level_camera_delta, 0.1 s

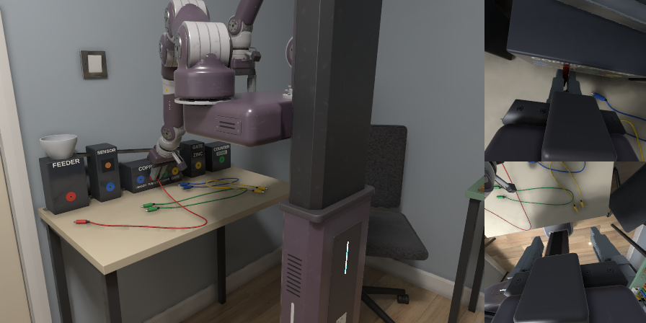R -6 111 1214, 0 100 0, 71 0 70, 94. L -317 396 1258, -40 82 40, 71 1 70, 12. Base. Camera 455, 0 26 96, 100 0 0

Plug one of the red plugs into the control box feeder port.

R500500500500500500500 L490497510502500502489 B500500500
